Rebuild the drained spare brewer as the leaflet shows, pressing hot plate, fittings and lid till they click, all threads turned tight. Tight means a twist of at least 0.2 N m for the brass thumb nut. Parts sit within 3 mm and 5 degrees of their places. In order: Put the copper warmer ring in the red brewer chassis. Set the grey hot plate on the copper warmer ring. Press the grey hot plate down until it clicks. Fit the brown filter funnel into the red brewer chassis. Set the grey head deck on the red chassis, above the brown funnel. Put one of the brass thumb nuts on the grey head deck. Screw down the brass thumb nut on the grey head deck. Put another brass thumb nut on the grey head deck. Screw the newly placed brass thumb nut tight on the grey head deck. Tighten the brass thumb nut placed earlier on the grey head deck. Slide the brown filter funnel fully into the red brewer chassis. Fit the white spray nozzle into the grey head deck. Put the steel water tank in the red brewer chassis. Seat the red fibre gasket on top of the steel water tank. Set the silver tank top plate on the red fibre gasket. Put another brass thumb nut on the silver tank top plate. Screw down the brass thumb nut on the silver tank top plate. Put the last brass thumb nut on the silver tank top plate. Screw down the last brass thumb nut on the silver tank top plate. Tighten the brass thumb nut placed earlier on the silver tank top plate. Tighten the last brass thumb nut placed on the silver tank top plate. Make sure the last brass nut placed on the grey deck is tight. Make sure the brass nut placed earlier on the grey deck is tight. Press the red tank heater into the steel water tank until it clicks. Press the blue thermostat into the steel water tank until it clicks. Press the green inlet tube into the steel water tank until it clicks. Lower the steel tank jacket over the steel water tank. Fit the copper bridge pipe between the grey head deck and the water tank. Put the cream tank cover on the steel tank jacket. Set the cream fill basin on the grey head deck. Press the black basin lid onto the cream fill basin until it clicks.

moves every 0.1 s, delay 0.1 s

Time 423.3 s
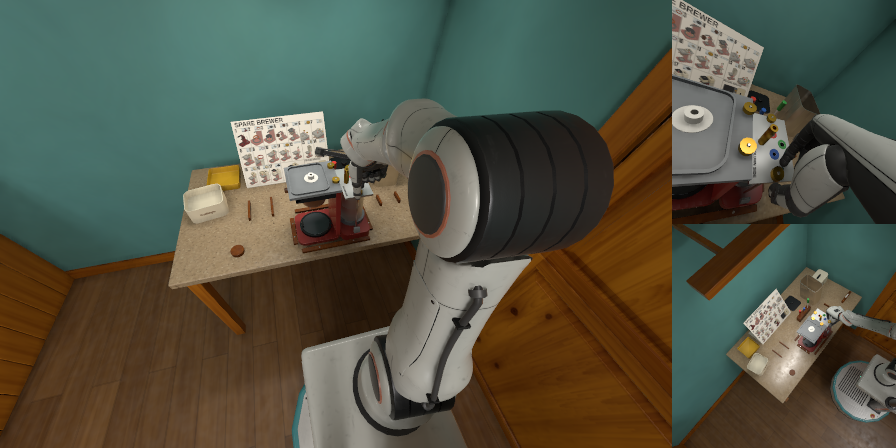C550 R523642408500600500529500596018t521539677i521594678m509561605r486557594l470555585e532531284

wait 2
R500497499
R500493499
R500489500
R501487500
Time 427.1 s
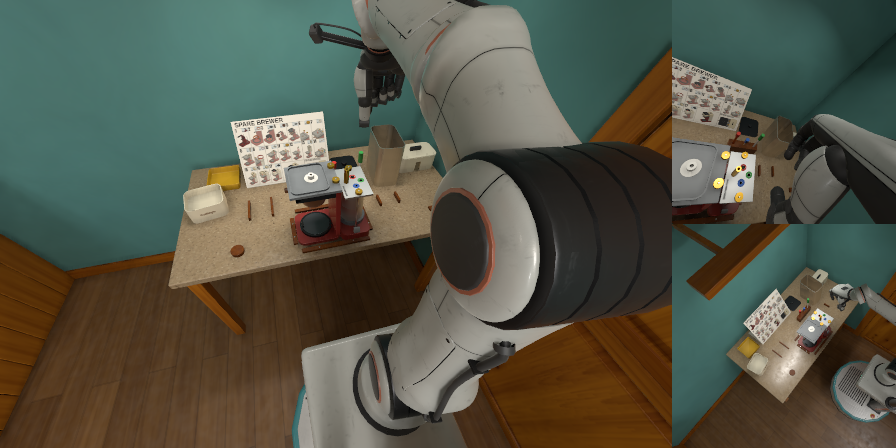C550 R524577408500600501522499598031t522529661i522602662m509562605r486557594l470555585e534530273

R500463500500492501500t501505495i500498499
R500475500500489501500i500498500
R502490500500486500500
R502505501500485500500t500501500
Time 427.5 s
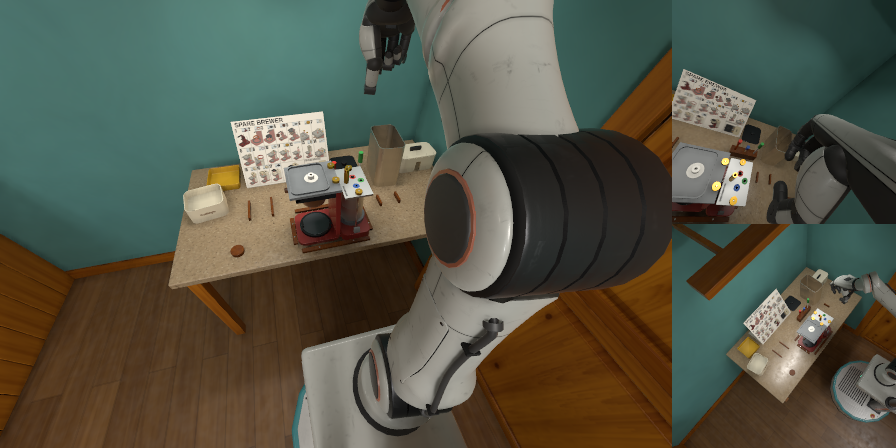C550 R523561408500600501510499599023t523535654i524597657m509562605r486557594l470555585e534530277

R501520500500488501500t500502500i500499499
R500531499500491501500t501505499i501496498m500500497r500501498l500501498
R501543499500494501500t501501500i500499500m500501500r500501500l501500500
R501551499500497500500i500501501m500500501r500500501l500500501
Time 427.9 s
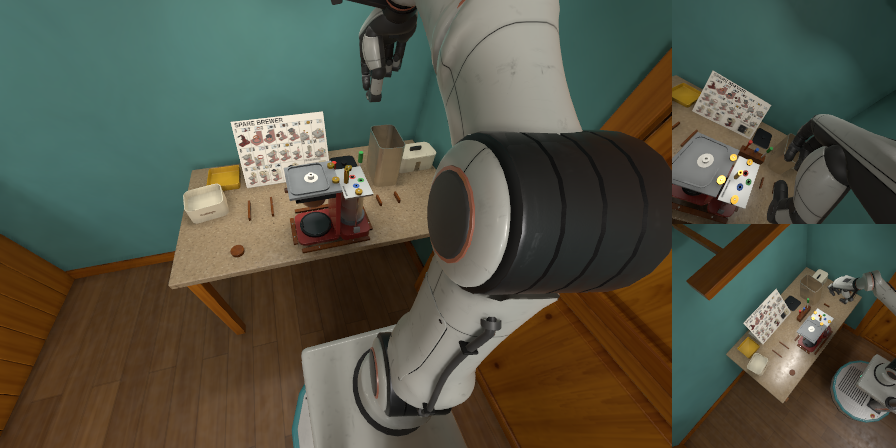C550 R523568408500600500491500600020t523537654i524595656m509562604r486557593l470555584e534530276

R501555499500499500500t500499501
R500555499501499500500
R500556498501498500500
R500556498l501500500
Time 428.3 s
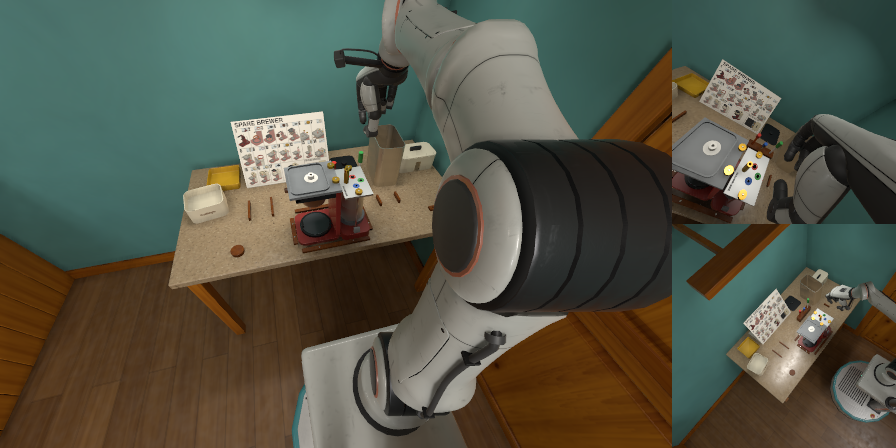C550 R524591409500600500487500599020t524537655i524596656m509562605r486557594l469555585e534530274

R501556499501499501500
R501555499501498501500
R501556498500498500500
R500555498
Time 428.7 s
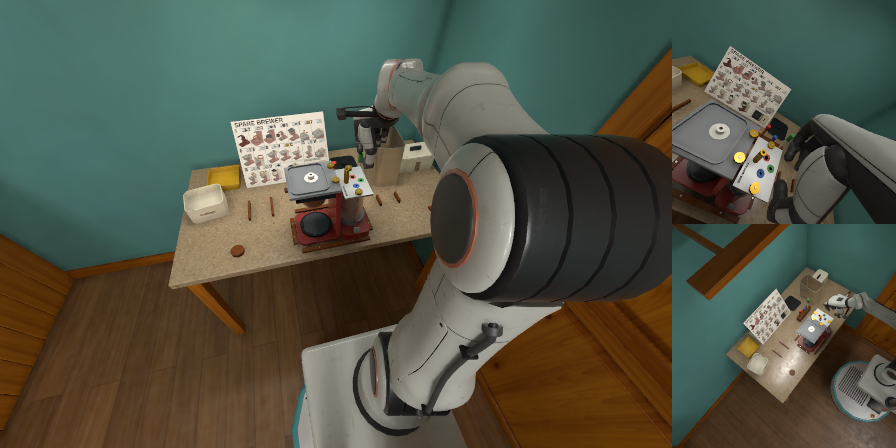C550 R524616409500600500484500599020t524537655i524596656m509562605r486557594l470555585e535530276

R500550499501499500500
R501542499501499500500
R501529499
R500518499
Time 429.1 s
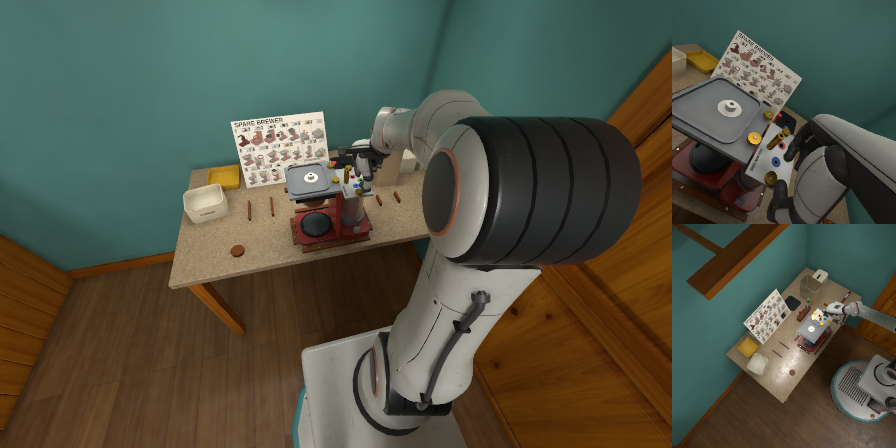C550 R524637408500600499482501598020t524537655i524596656m509562605r486557594l470555585e535531283

R500508499
hold
hold
hold
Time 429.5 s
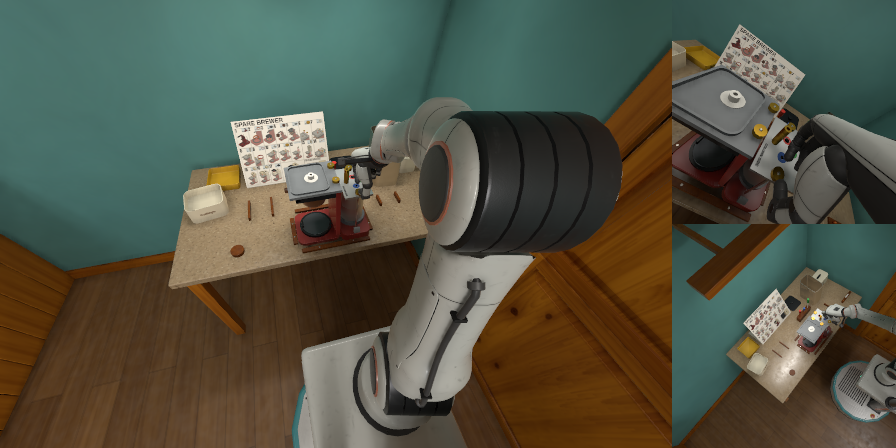C550 R524643408500600500482500598020t524537655i524596656m509562605r486557594l470555585e535532285

R500505499
R500510499
R501513498
R501511498501500499500
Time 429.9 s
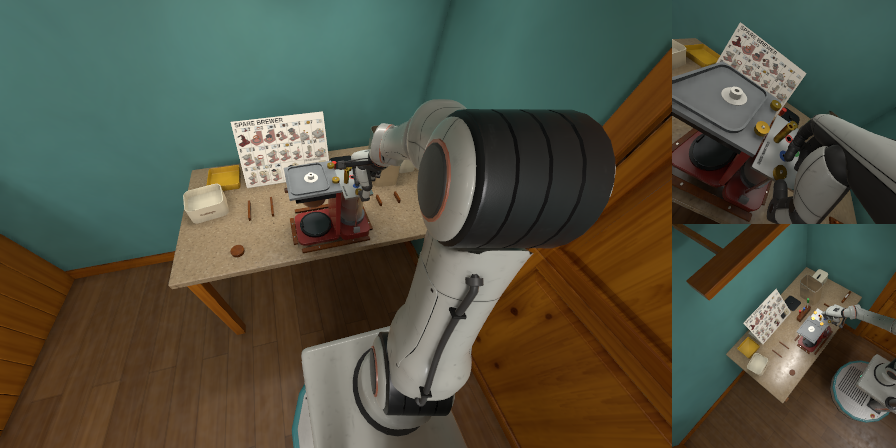C550 R524646408500600500482500598020t524537655i524596656m509562605r486557594l470555585e535532286

R501507498
R500502499
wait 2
R500500499
R500501499
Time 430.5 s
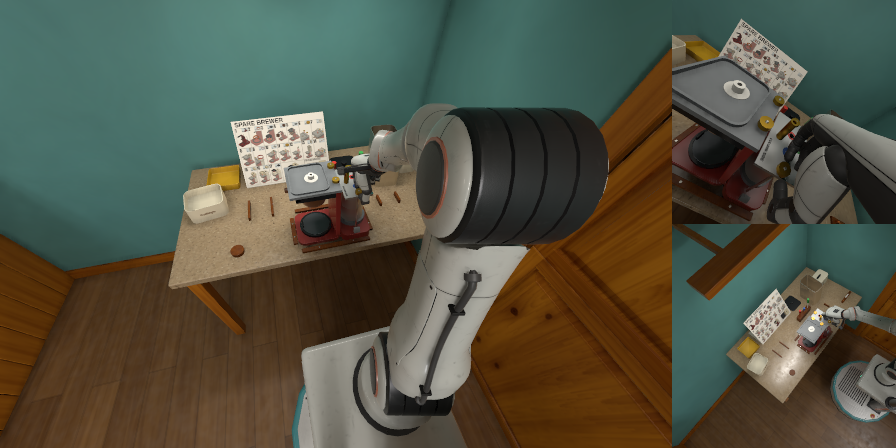C550 R524648408501600501482500598020t524537655i524596656m509562605r486557594l470555585e535532287

R500502499
R500503499
R500503499500500501500
R500499499500500500500
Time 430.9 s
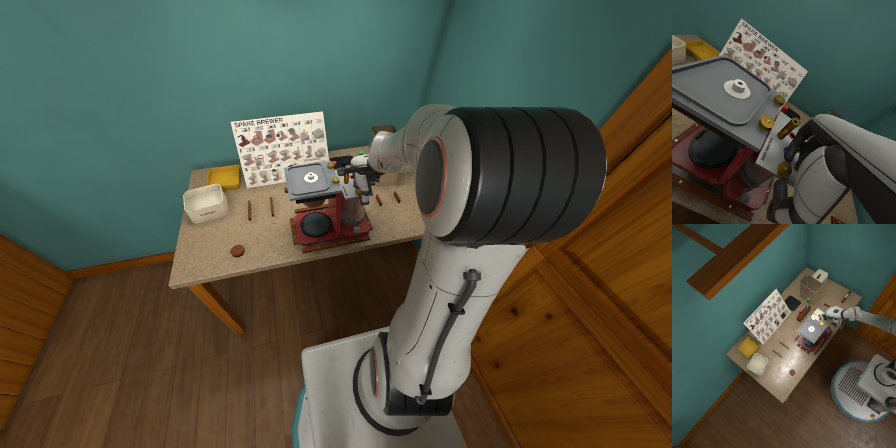C550 R524649408501600501482499598020t524537655i524596656m509562605r486557594l470555585e535532288

hold
hold
hold
hold
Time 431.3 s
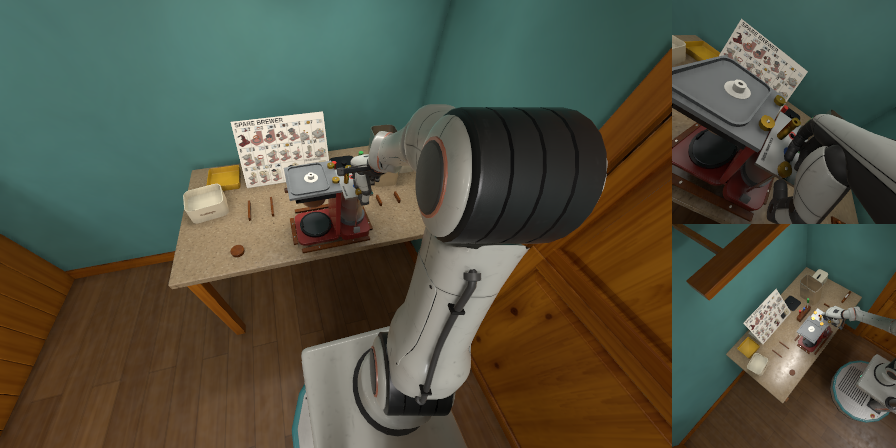C550 R524649408501600501482499598020t524537655i524596656m509562605r486557594l470555585e535532287

hold
R501500500499500501500
R502500501i499500500
R501499501500500500500
hold
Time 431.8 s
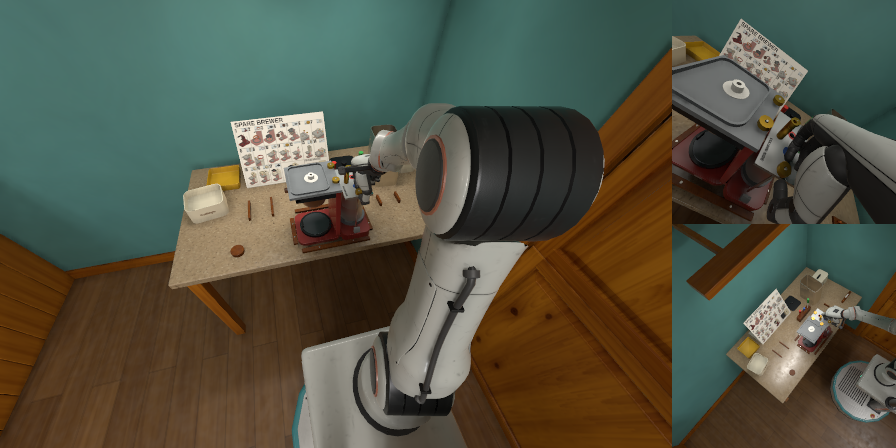C550 R524649408500600500482500598020t524537655i524595656m509562605r486557594l470555585e535532288

R500499499
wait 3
Rt501505500i501495500
hold
Rt500504500i500495500
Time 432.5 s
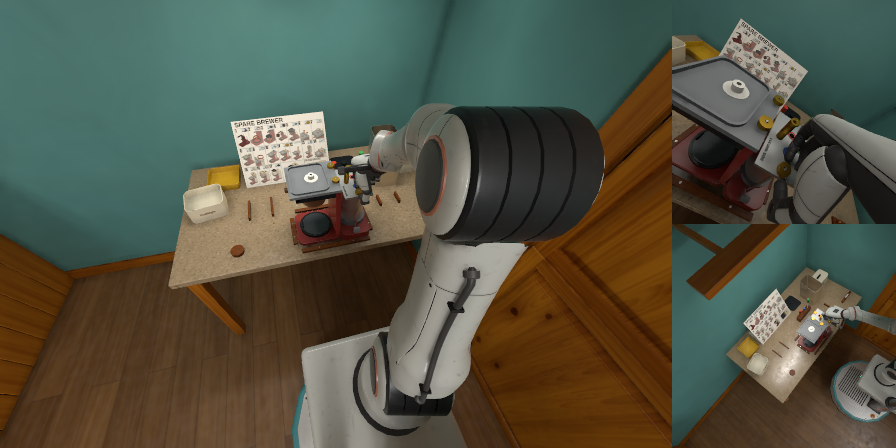C550 R524649408500600500482500598018t524539655i524595656m509562605r486557594l470555585e535532288

Rt500502500i500495500
Ri501495500
Rt500502500i501495500
Rt500503500i500501500
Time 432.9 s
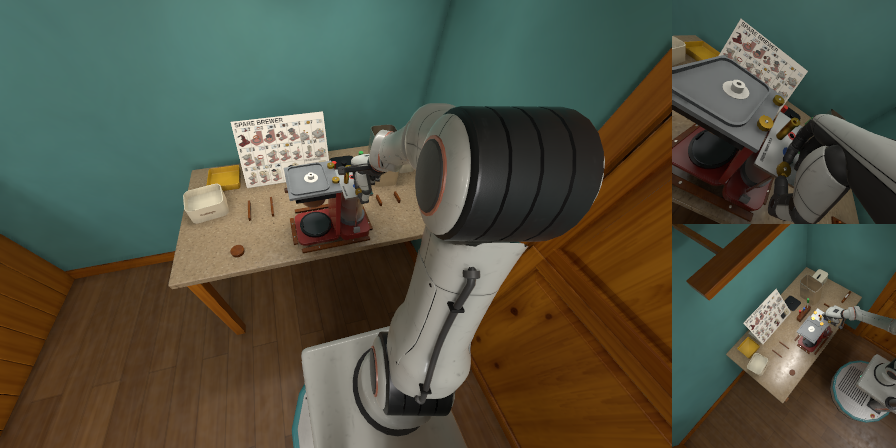C550 R524649408500600500482500598011t525543655i525589657m509561605r486557594l470555585e535532288

Rt500500499i500499499
Rt501504498i501493497m500500498r500500498l500500498
Rt501510496i502487495m500499495r500500496l501500496
Rt501513495i502485493r500500496
Rm500500495r500500496l501501496
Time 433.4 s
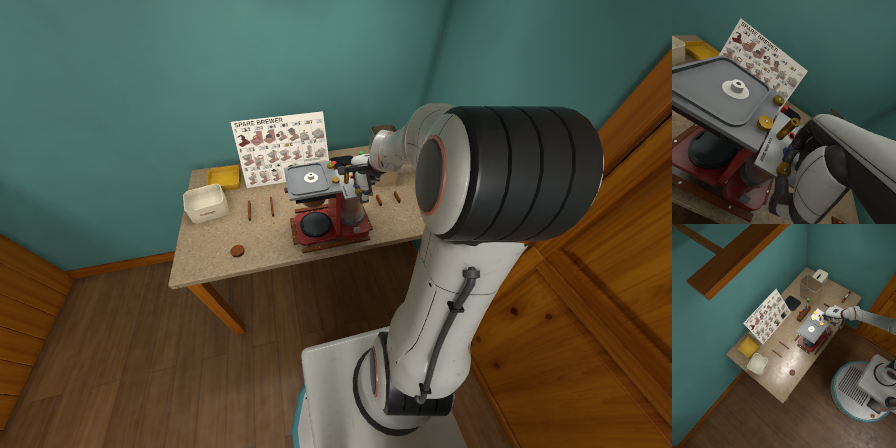C550 R524649409500600500482500598008t525545654i525587656m509561602r486557591l470556582e535532288

Rt502514494i503485493m500500495r500500496l501501496
Rm500500496r500500496
Rm500500496r500501496l500501497
Rt501513495m500500496r500501496l500501497
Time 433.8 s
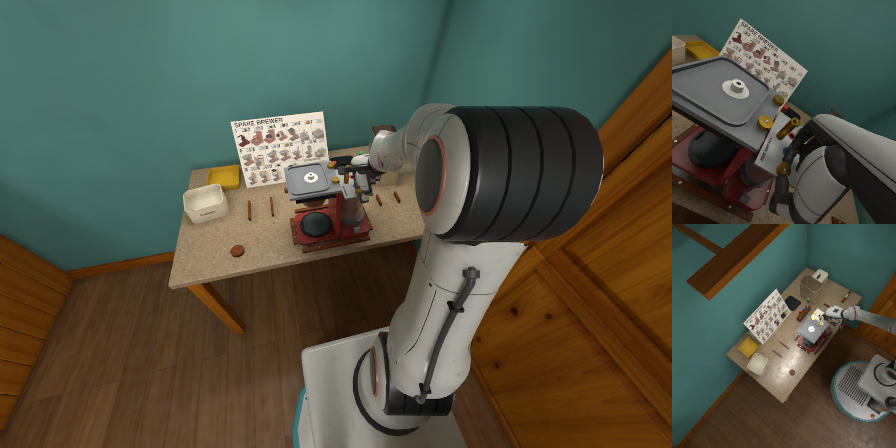C550 R524649408500600500482500598007t525546654i525587656m509561596r486557586l470557578e535532288

Rm500500496r500501496l500501497
R500499498500503500500m500501497r499501497l500501497
R500500498500508500500
R500500498500512500500m500502498r499502498l500501498
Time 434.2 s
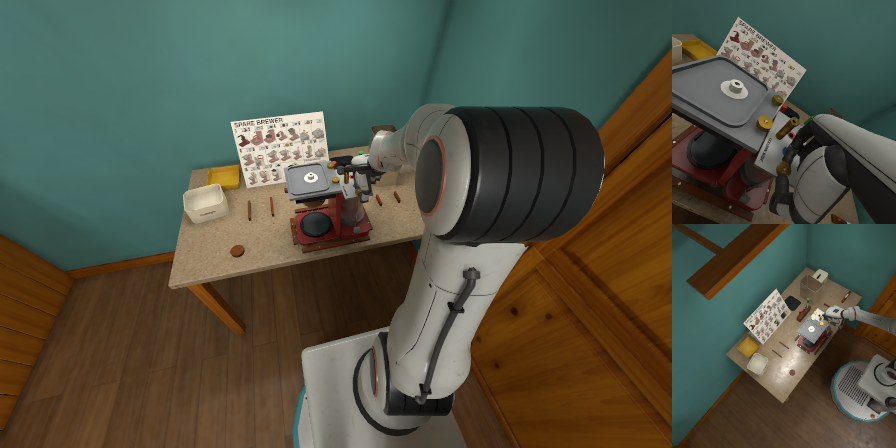C550 R524649408500600500485500599007t524546654i525587656m509562591r486558581l469558573e535532288

R500499498500513500500
R500500498500513499500
R500500498500513499500m500501499r500502499
R500499498500514499500
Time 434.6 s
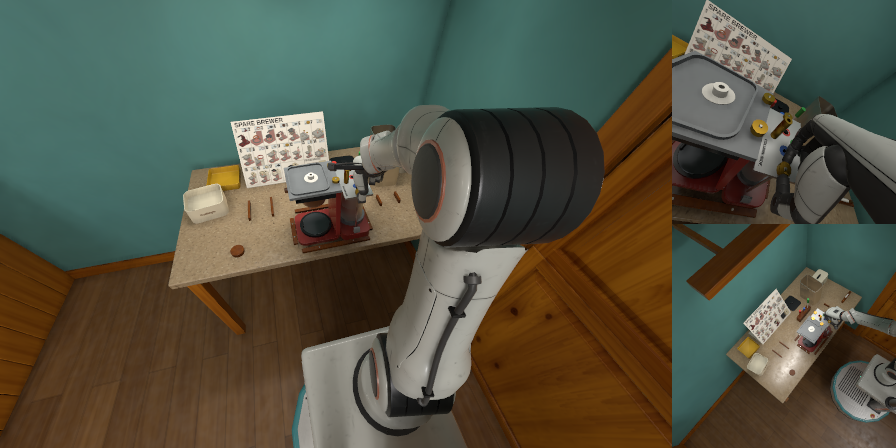C550 R524649408500600500504500600008t523546654i526586656m509563589r486560580l469559572e534532287

R501499498500514499500
R501499498500513500500
R501500497500514500500t505513495
R500500497500514499500
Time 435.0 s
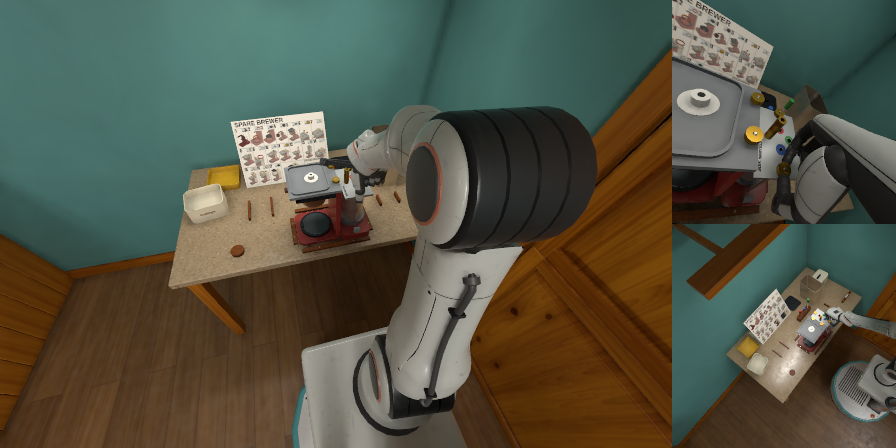C550 R524649408499600500524500597007t522546654i526585656m509564589r486561579l469559572e532532287

R500499498500514499500
R500499498500514499500
R500499497500514499500
R500499497500511499500
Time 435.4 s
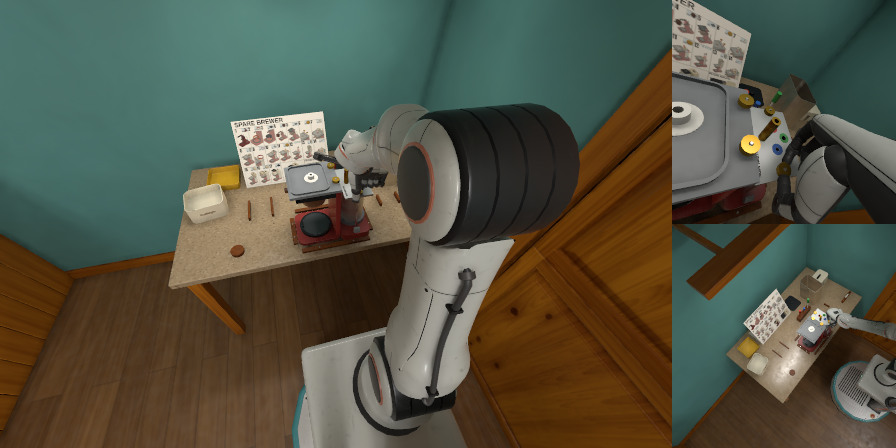C550 R524649408500600500543500590007t521547654i526585656m509564589r486561579l469559572e531532288

R500499499500500500500
Rt508513494i502487494
hold
hold
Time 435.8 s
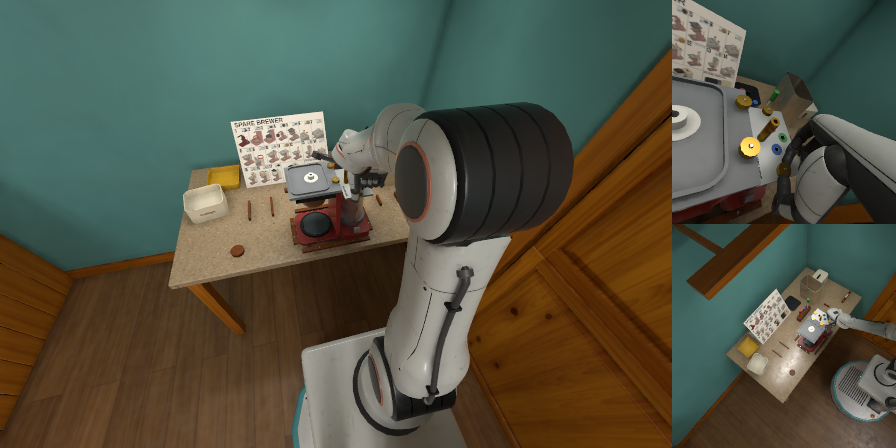C550 R524649408500600500545500589007t521546654i526585656m509564589r486561579l469559572e531533289

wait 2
Rt508519491i503481490
Rt508522490i503479489
Rt508523489i502477488
hold
Rt508523489
hold
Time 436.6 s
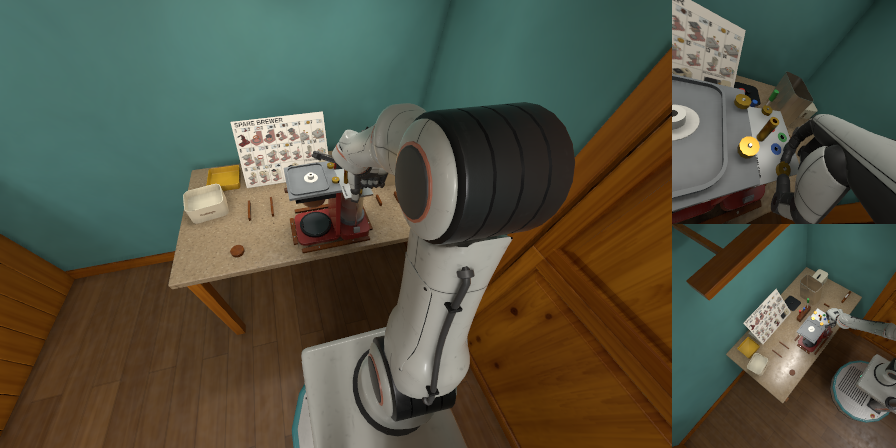C550 R524649408500600500545500589006t522547654i529585656m509564589r486561579l469559572e531533289

R499499499500501500500
R499499499500503500500
R499499499500506500500
R499499499500508500500
R499499499500508500500
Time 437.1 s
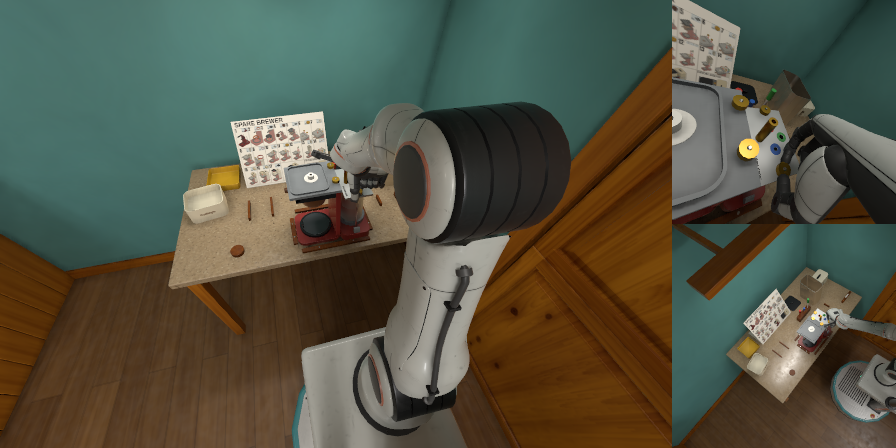C550 R524649408500600500550500587006t522547654i529585656m509564589r486561579l469559572e530533289

R499499499500508500500t510523489
R499499499500507499500
R500499499500505499500
R500499499500499500500t512524489
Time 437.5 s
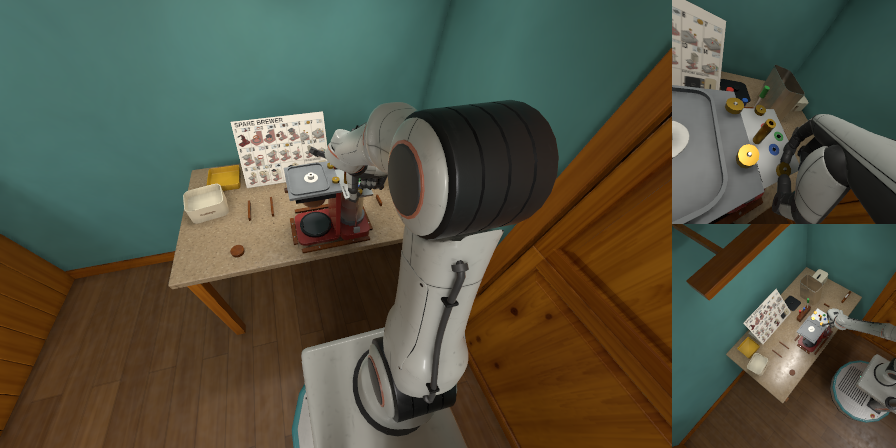C550 R524649408500600501557499582006t521547654i529585656m509564589r486561579l469559572e529533290

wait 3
Rt513524488
Rt509516493i500483492
Rt502504499i500496499
Rt500499500i501500500
Rt500499500i500501500
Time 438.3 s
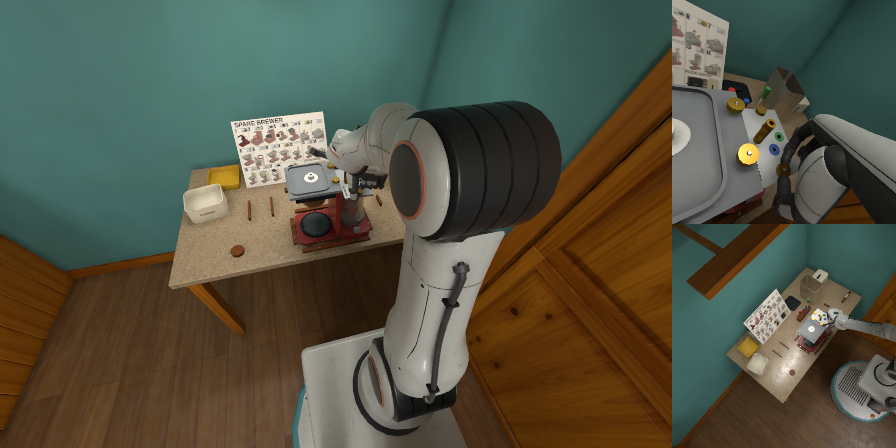C550 R524649408500600501555499583008t520546654i529586657m509564589r486561579l469559572e530533290

Rt501498499i500501499
R501500499t501498499i500502499
Rt502493501i499507500m500499504r500499502l500499502
Rt502492501i497510500m500499508r500495505l501497507
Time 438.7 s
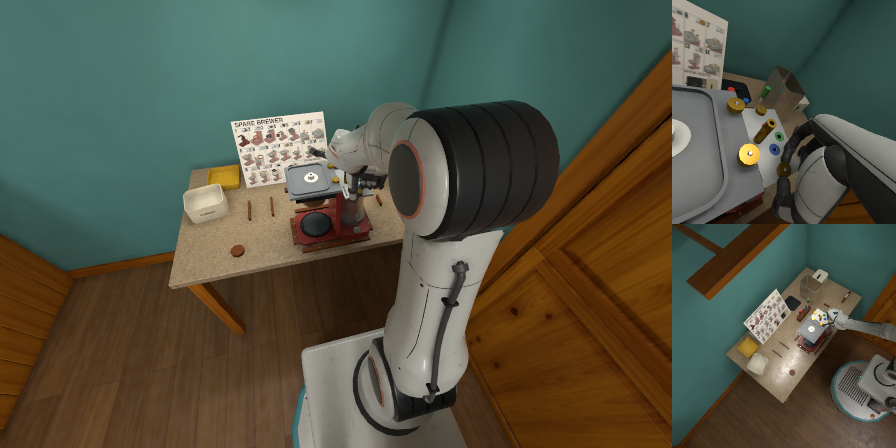C550 R524649408500600501556500583012t521543654i529588656m509564589r486561579l469559572e530533290

Rt502495500i496507500m500499508r500497508l501498505
Ri496504500m500500509r500499505l501497505
Rt501500500m500499508r500500503l501499506
Ri497501500m500499506r500500503
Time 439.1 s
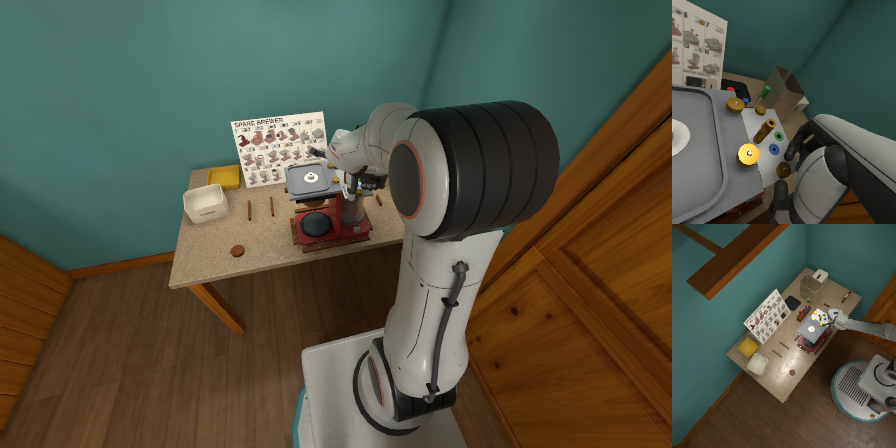C550 R524649408500600501556500583022t523537654i525597656m509563601r486557587l469555579e530533290

R500498499i498500500r500500503l500501504
R500495499r500500503
R501491500i499499500r500500503
R501486500i500499500m500500501r500500503
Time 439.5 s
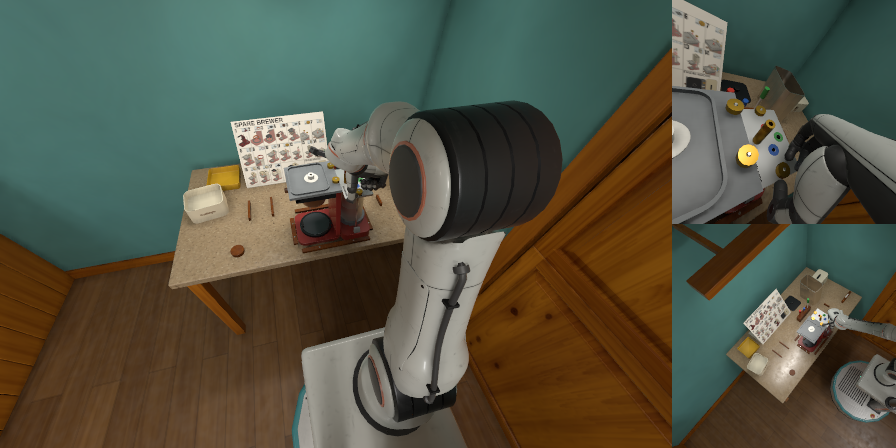C550 R524648408500600501556499583021t524537654i524597656m509562605r486557591l469556584e530533290

R500484499i500499500
R500486499i500499500
R500491499
hold
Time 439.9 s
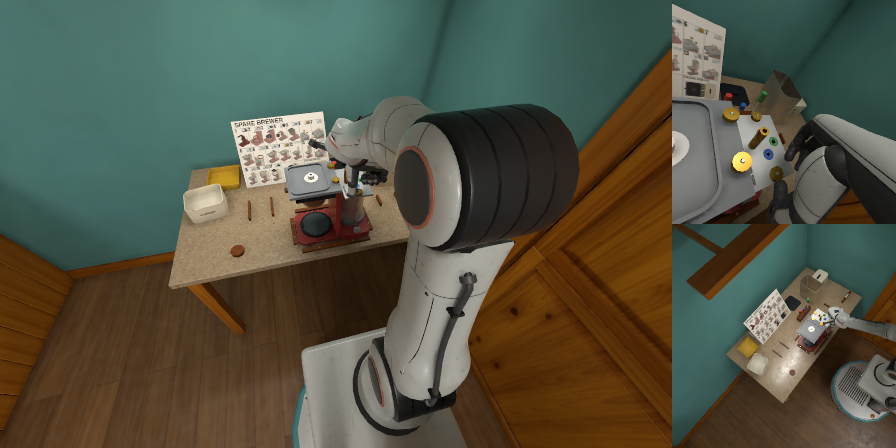C550 R524642408500600501556499583021t524537654i524596656m509562605r486557594l469556584e530532287

R501498499
R501499499
hold
R500499500500499501500
R500497501500498501500
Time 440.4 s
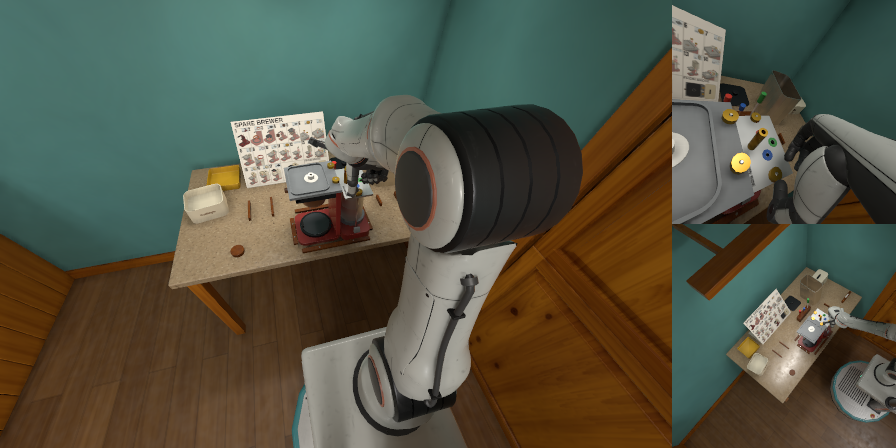C550 R524641408500600501556500583021t524537654i524596656m509562605r486557594l469556584e530532287

R500494503500495500500
R499491505500491500500
R499488506500488500500
R498485508501485500500
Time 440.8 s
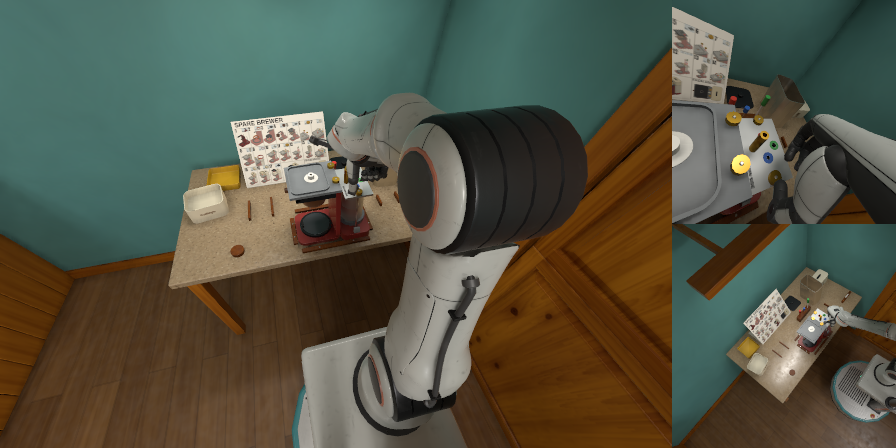C550 R523639409500600500549500587021t524537654i524596656m509562605r486557594l469556584e531532286

R498483510501483501500
R498482510500482501500
R499482510500482501500
R498482511501482501500
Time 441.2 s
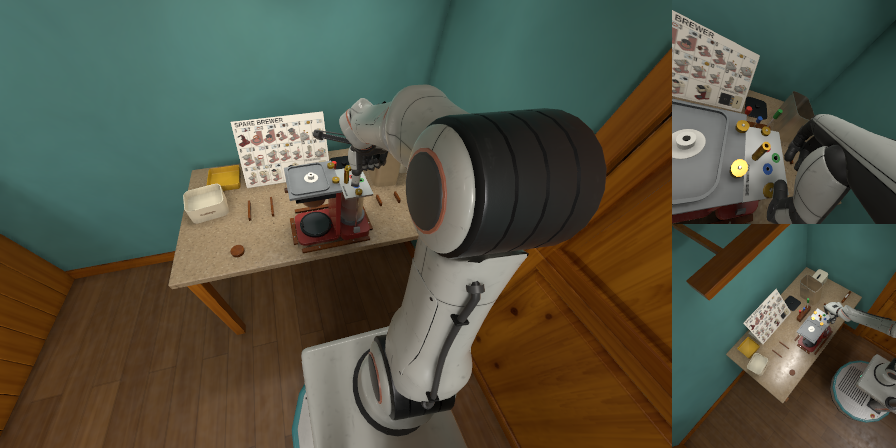C550 R522634413500600500530500595021t524537654i524596656m509562605r486557594l469556584e532532285

R498482511501482501500
R498482510500482501500
R498483511500482501500
R497485512501482501500
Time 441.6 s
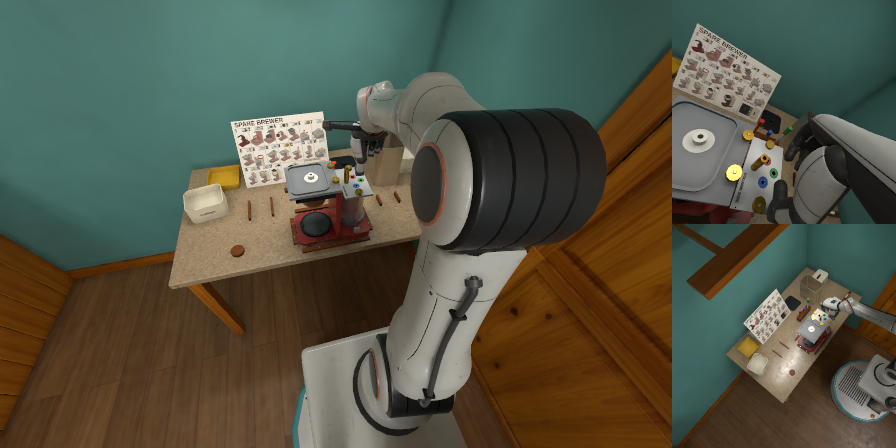C550 R521625418500600500499500600021t524537654i524596656m509562606r486557594l469556584e533532286

R497489513500482501500
R497493515500482501500
R496498516500482501500
R496503515501482502500
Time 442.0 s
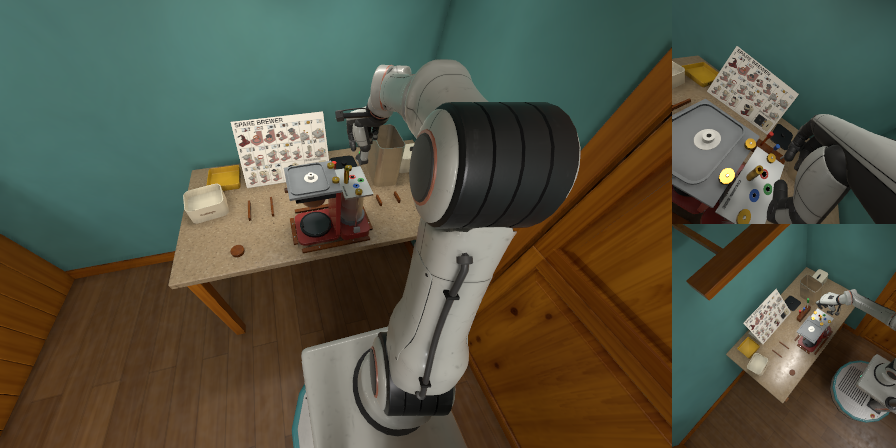C550 R520620424500600500472500596021t524537654i524596656m509562606r486557594l469556584e535534293

R496508515501482502500
R497512514500482501500
R497515512500482501500
R497515511500482501500
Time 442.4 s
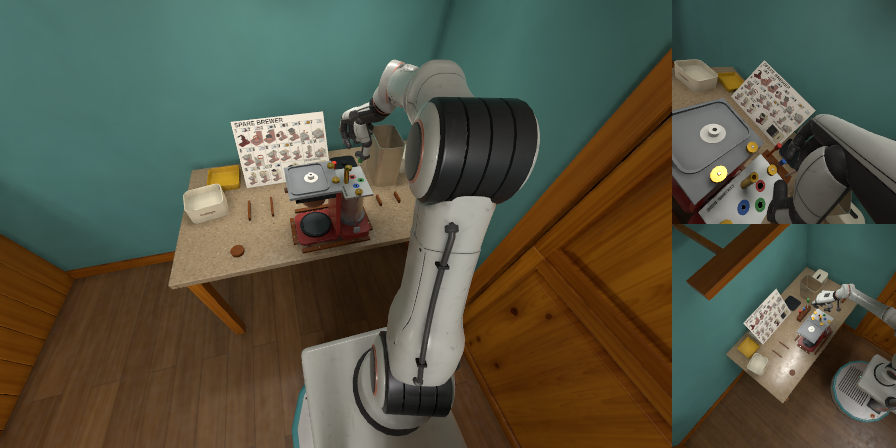C550 R518623431500600500447500585021t524537654i524596656m509562606r486557594l469556584e536538305

R497515511501482501500
R497516511501482501500
R498517510500482501500
R498517510500483501500
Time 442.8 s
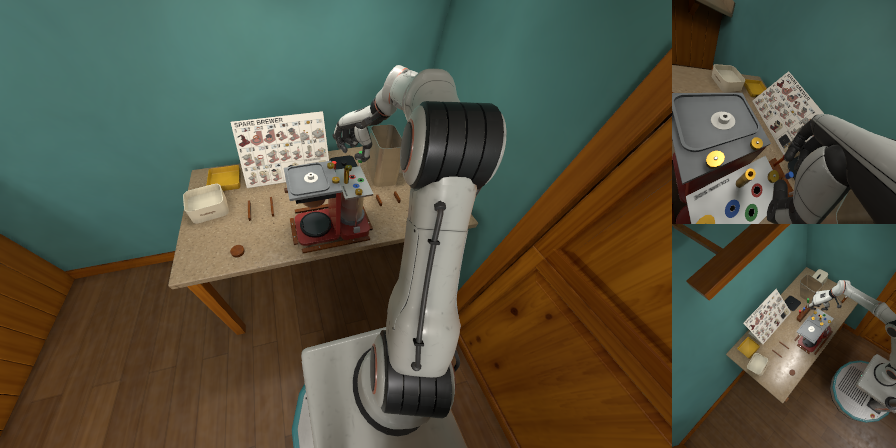C550 R516630436500600500426499567021t524537654i524596656m509562606r486557594l469556584e538545317

R498518510500484500500
R498518508500487500500
R498516505500491501500
R499512502500495501500
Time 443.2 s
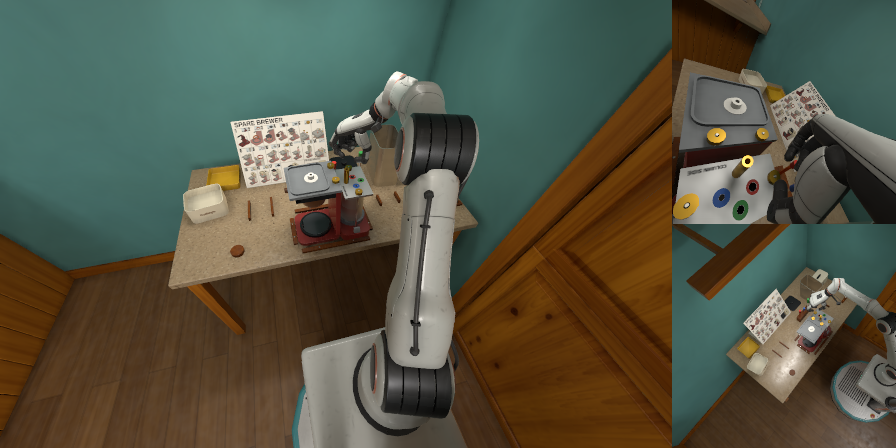C550 R515638441500600500412500547021t524537654i524596656m509562606r486557594l469556584e540554329

R500508501
R500504500
R500500499
hold
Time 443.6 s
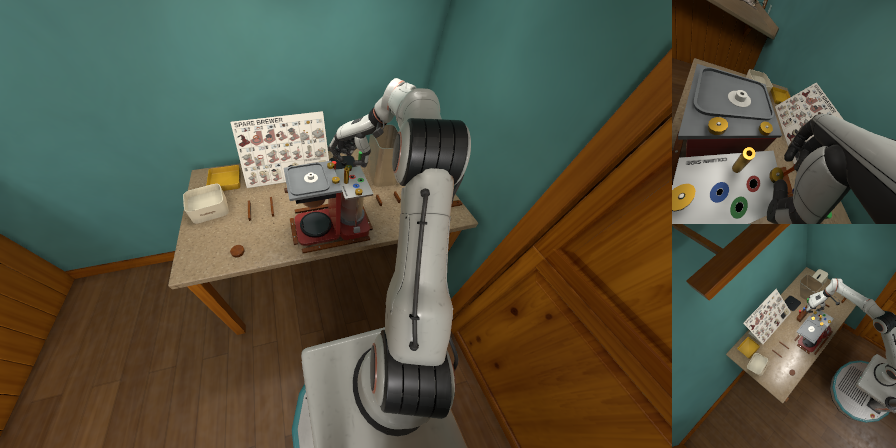C550 R515643442499600500410499543021t524537654i524596656m509562606r486557594l469556584e540557332

hold
hold
R501504498
R501509498501500499500
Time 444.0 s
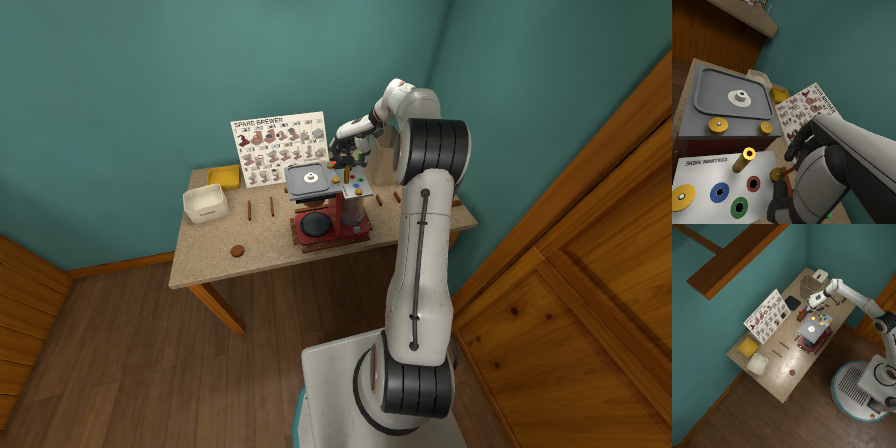C550 R515643442499600500410499543021t524537654i524596656m509562606r486557594l469556584e540557332

R502512498
R501510498501499499500
R501506498
hold
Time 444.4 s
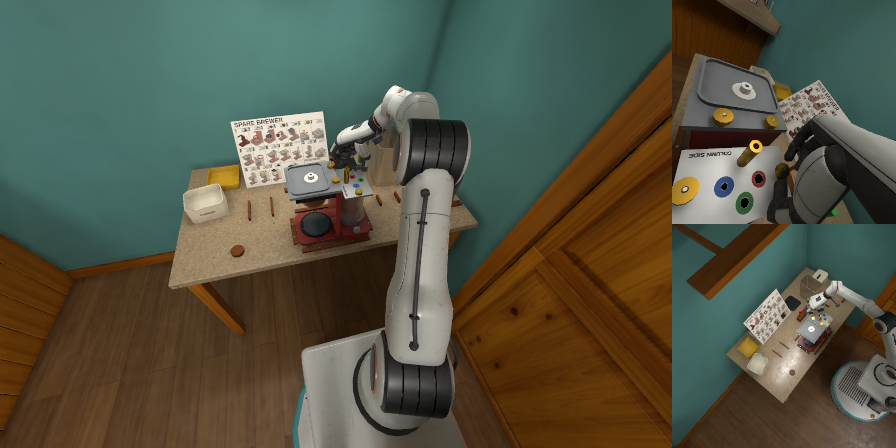C550 R516648441501600501409500542021t524537654i524596656m509562606r486557594l469556584e540557332

hold
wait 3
R500500499
R500502499500501500500
R501503499
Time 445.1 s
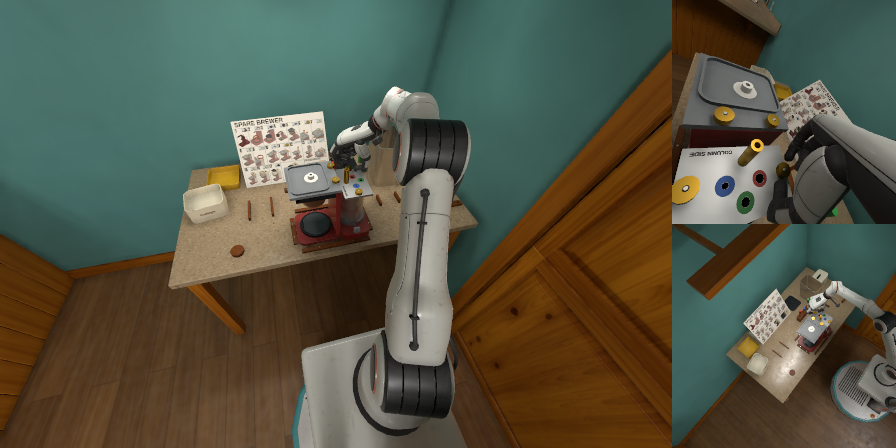C550 R516648441501600501410500543021t524537654i524596656m509562606r486557594l469556584e540557332

R500502499
R500502500
R500502499
R500499499
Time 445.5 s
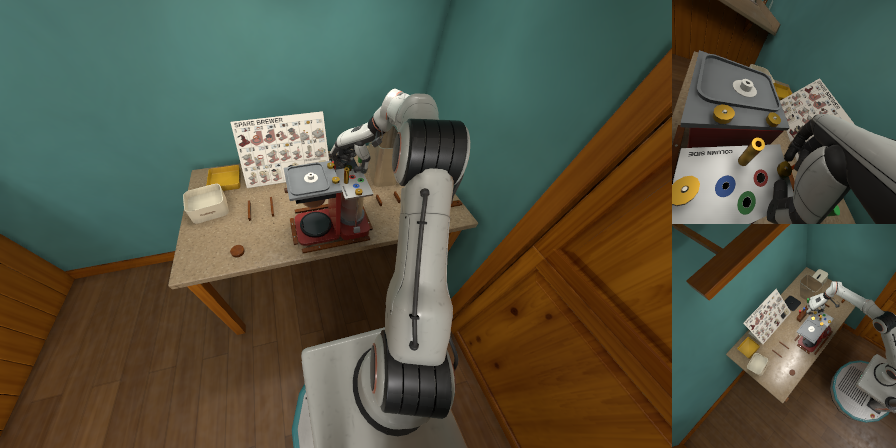C550 R516649442500600501410500543020t524537654i524595656m509562606r486557594l469556584e540558332

hold
Ri500501501
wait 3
Rt501503500i500498500
R501499499t500505500i500495500
Rt500505500
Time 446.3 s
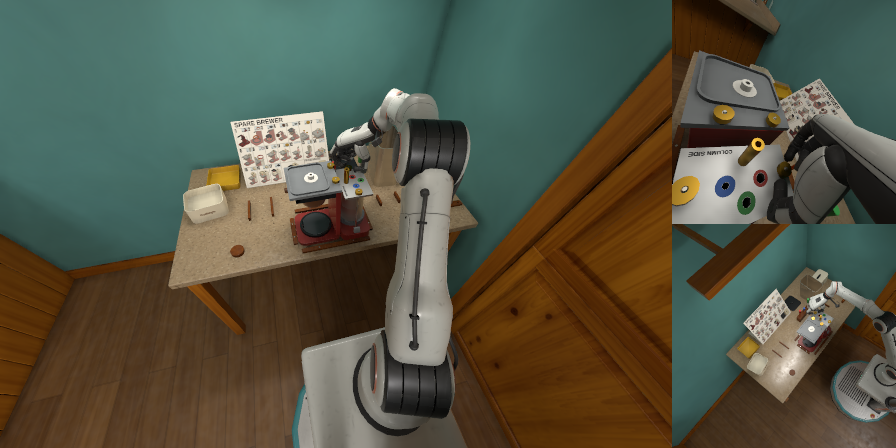C550 R516649442501600501410500543018t524539655i524595656m509562606r486557594l469556584e540558332

Rt500503500i500495500
Ri500495500
Rt500501500i500495500
Rt500502500i500501500
Rt500503500i500501500
Rt500504500
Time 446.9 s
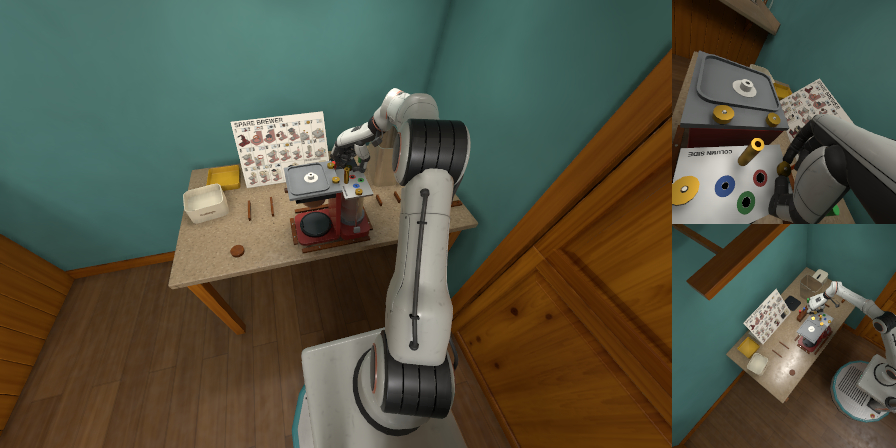C550 R516649442501600501410500543010t524544655i525589657m509562606r486557594l469556584e540558332

R500499499t500504500
Rt500503500
Rt500501499i500496499m500500499
Rt501506496i501491496m500500496r500501496l501500497
Rt502512494i503486494m500499495r500500496l501501496
Rt502513494i503487493m500500495r500500496
Ri502487494m500500495r500500496l501501496
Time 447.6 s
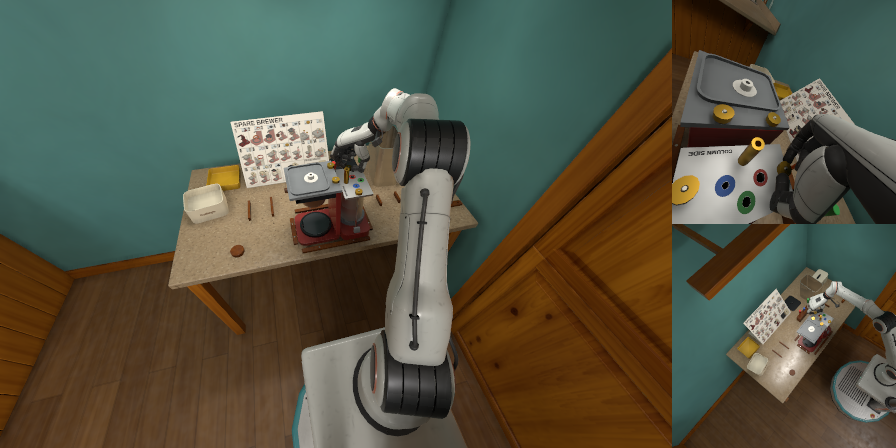C550 R516649442501600501410500543006t524548654i525587656m509561602r486557590l470556582e540558332

Rt502513495i502487494m500500495r500500496
Rm500500496r500501496l500501497
Rm500500496r500501496l500501497
R500498498500501500500m500500496r499501496l500501497
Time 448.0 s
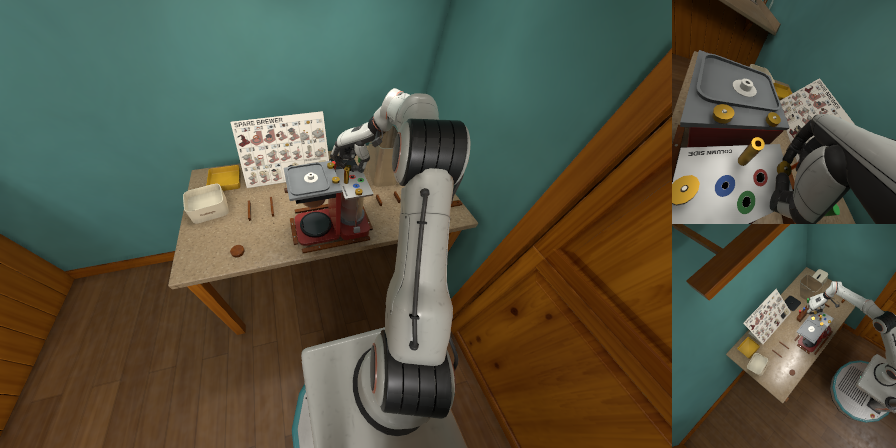C550 R516649442501600501410500543005t525548654i525587656m509561595r486558586l470558577e540558332

R500498498500506500500
R501498498500511500500m500501497r499501497l500501497
R501498498500513500500
R501498499500513500500m500502498r500502498
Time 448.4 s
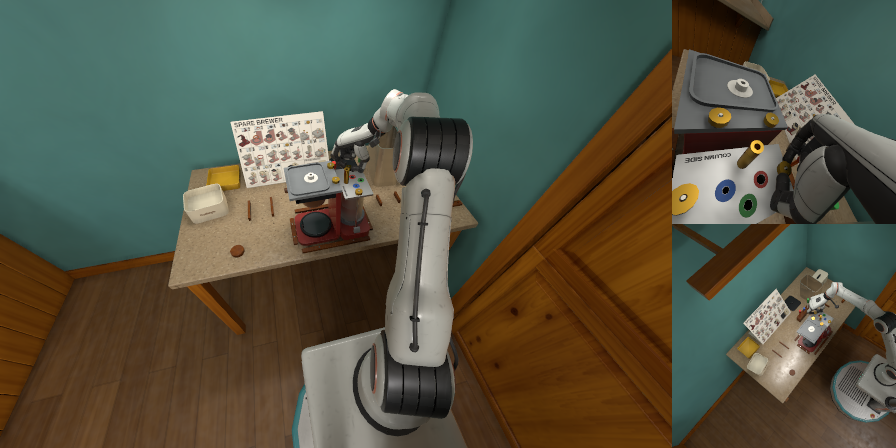C550 R516649441501600500414500551005t524548654i526587656m509562591r486558581l469559574e540556330

R501498499501513500500
R501498499501514500500
R501498498501514500500
R501498499501513499500
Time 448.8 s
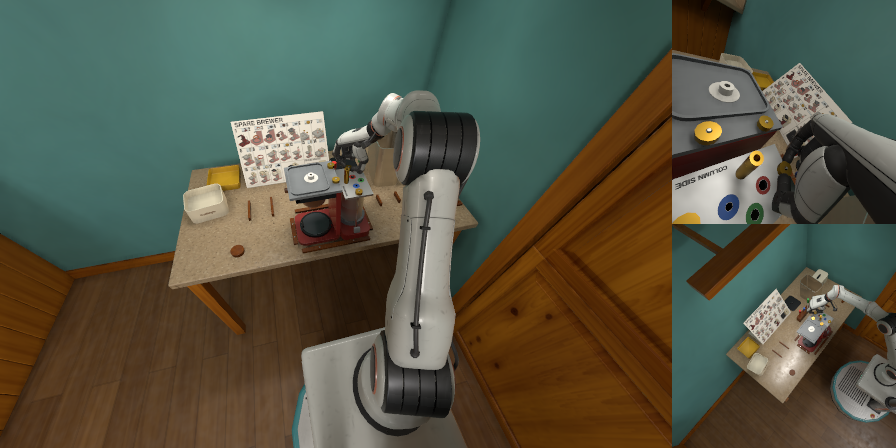C550 R516649441500600500425500566006t521548654i526587656m509564589r486560580l469559572e538551326

R501499499500510499500
R501498499500507500500
R501498499501505500500
R501499499501505500500
